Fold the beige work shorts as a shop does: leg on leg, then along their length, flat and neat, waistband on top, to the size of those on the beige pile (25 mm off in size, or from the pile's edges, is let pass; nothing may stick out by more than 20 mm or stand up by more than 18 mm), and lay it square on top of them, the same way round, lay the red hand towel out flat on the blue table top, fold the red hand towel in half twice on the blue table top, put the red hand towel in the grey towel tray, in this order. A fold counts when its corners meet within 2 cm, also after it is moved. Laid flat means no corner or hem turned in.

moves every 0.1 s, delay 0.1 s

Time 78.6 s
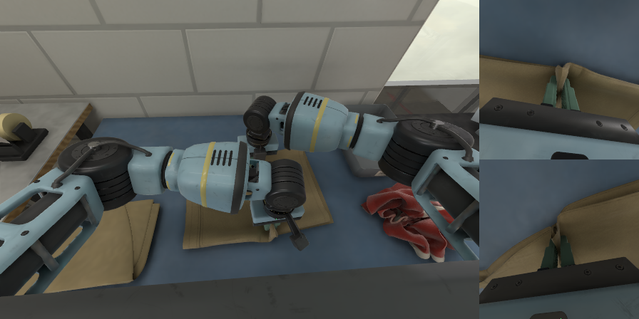C551 R511629349499600500599501513007e575562309 L518630300500600501401500486011e442565300 E496552

hold
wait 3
R503502500 L500501500
R503498500 L500498500
R502494501 L500494499
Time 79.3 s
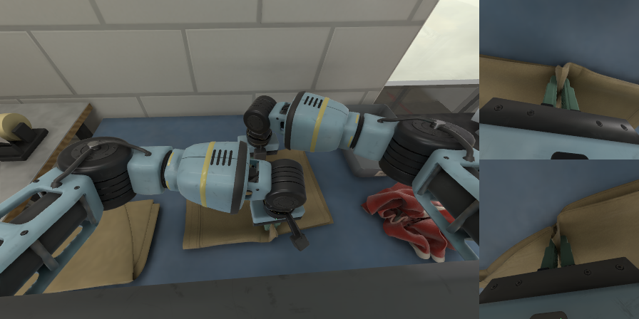C551 R511628349499600500599501513007e576562308 L518629300500600500401500486010e442565300 E496552

R501489501 L499490499
R500486500 L499487500
R500485500 L500485500
R500485500 L500484500
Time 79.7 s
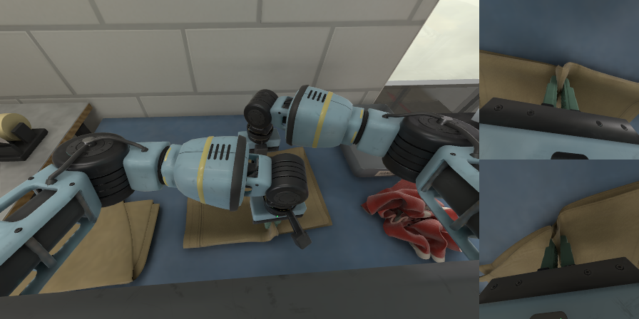C551 R512624349500600500599500513007e576560308 L518625300500600500401500486009e441563301 E496552

R500484501 L500484500
R500484501 L500484500
R500485500 L500485499
R500486499 L500486499
